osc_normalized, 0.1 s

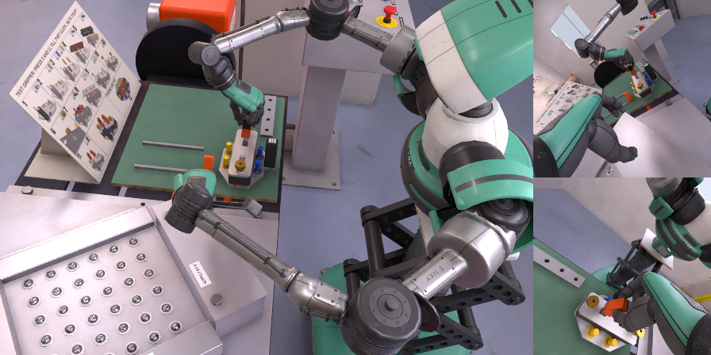R 490 -199 138, 1 0 -100, -100 6 -1, 8, tips 16 31 124, 16 63 125, 6 45 63, -10 43 56, -22 41 51. L 560 117 178, 1 -21 -98, -4 98 -21, 67, tips 15 -6 125, 24 -88 126, 6 -88 125, -10 -40 66, -21 -39 59. Base. Camera 480 752 951, -4 -68 -73, -100 -2 7

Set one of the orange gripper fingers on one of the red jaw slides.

[0.000, 0.000, 0.000, 0.000, 0.000, 0.000, 1.00, 0.000, 0.000, 0.000, 0.000, 0.000, 0.000, 0.000, 0.000, 0.000, 0.000, 0.000, 0.000, 0.000, 0.000, 0.000, 0.000, 0.000, 0.000, 0.000, 0.000, 0.000, -0.41, 0.000, 0.000, 0.000, 0.000, 0.000, 0.000, 0.000, 0.000, 0.000, 0.000, 0.000, 0.000, 0.000, 0.000, 0.000, 0.000, 0.000, 0.000]
